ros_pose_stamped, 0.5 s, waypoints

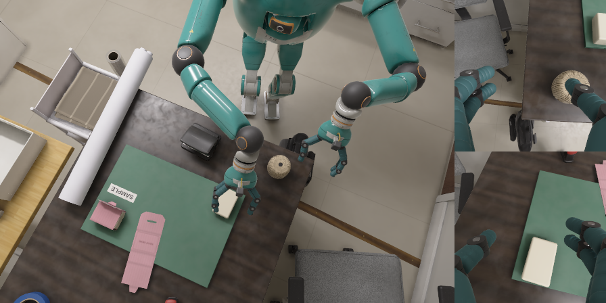R 787 -158 979, 68 -13 -73, -9 -99 9, 84, tips 0 -51 145, 12 50 147, -12 50 147. L 645 90 999, 60 -21 -78, -34 -94 0, 85, tips 0 52 146, 12 -50 147, -12 -50 147. Base. Camera 880 -181 1919, -27 0 -96, -5 100 1
right_pose: {position: {x: 0.7867, y: -0.1582, z: 0.9788}, orientation: {x: 0.928, y: -0.026, z: 0.366, w: 0.058}}
right_gripper: {position: 0.0840}
right_thumb: {thumb_x: 0.0000, thumb_y: -0.0509, thumb_z: 0.1454}
right_index: {index_x: 0.0115, index_y: 0.0501, index_z: 0.1468}
right_middle: {middle_x: -0.0115, middle_y: 0.0501, middle_z: 0.1468}
left_pose: {position: {x: 0.6445, y: 0.0895, z: 0.9988}, orientation: {x: 0.928, y: -0.162, z: 0.331, w: 0.056}}
left_gripper: {position: 0.0849}
left_thumb: {thumb_x: 0.0000, thumb_y: 0.0517, thumb_z: 0.1456}
left_index: {index_x: 0.0115, index_y: -0.0503, index_z: 0.1469}
left_middle: {middle_x: -0.0115, middle_y: -0.0503, middle_z: 0.1469}
base: {forward: 0.0000, left: 0.0000, turn_left: 0.000}

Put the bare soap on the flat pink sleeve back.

right_pose: {position: {x: 0.7870, y: -0.1590, z: 0.9786}, orientation: {x: 0.929, y: -0.026, z: 0.366, w: 0.057}}
right_gripper: {position: 0.0843}
right_thumb: {thumb_x: 0.0000, thumb_y: -0.0510, thumb_z: 0.1454}
right_index: {index_x: 0.0115, index_y: 0.0505, index_z: 0.1468}
right_middle: {middle_x: -0.0115, middle_y: 0.0505, middle_z: 0.1468}
left_pose: {position: {x: 0.6449, y: 0.0886, z: 0.9988}, orientation: {x: 0.928, y: -0.162, z: 0.330, w: 0.055}}
left_gripper: {position: 0.0851}
left_thumb: {thumb_x: 0.0000, thumb_y: 0.0518, thumb_z: 0.1456}
left_index: {index_x: 0.0115, index_y: -0.0507, index_z: 0.1469}
left_middle: {middle_x: -0.0115, middle_y: -0.0507, middle_z: 0.1469}
base: {forward: 0.0275, left: -0.0766, turn_left: -0.031}
